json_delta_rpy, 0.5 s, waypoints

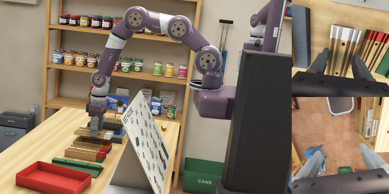R 344 -58 357, 0 0 -100, 0 100 0, 94. L 108 593 78, 0 0 -100, -99 16 0, 57. Base. Camera -1407 432 611, 97 -2 -24, 1 -99 10

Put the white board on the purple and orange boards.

{"right": {"position": {"x": 1.1, "y": -0.3, "z": -0.4}}, "left": {"position": {"x": 0.9, "y": -0.1, "z": -28.9}, "rotation": {"roll": 0.2, "pitch": 0.0, "yaw": -0.1}, "grip": 0.48}, "base": {"forward": 0.0, "left": 0.1, "turn_left": 0.0}}
